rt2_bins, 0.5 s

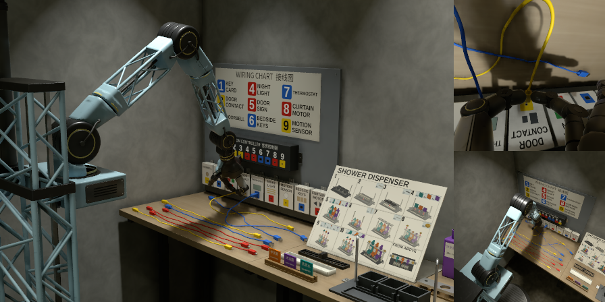R 834 44 74, 42 15 -90, 3 98 18, 7, tips 0 -18 158, 30 124 157, 0 12 160, -30 126 155. Base. Camera -884 -1632 700, 69 70 -18, 71 -70 0

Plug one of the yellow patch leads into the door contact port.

0 135 128 129 127 130 125 255 128 128 128 128 128 128 128 128 128 128 128 128 128 128 128
